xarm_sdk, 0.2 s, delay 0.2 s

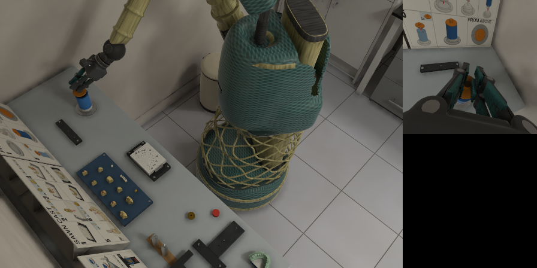R 802 -47 154, 77 7 -63, 8 -100 -1, 15. Base. Camera 606 1098 1361, -16 -54 -82, -97 25 3
arm.set_servo_cartesian([802.4, -46.8, 153.9, -179.1, -50.6, 4.0])
arm.set_gripper_position(111)
base.move(0.0, 0.0, 0.0)

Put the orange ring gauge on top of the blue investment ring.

arm.set_servo_cartesian([798.8, -48.2, 138.1, -179.1, -50.5, 4.0])
arm.set_gripper_position(67)
base.move(0.1, 0.0, 0.0)
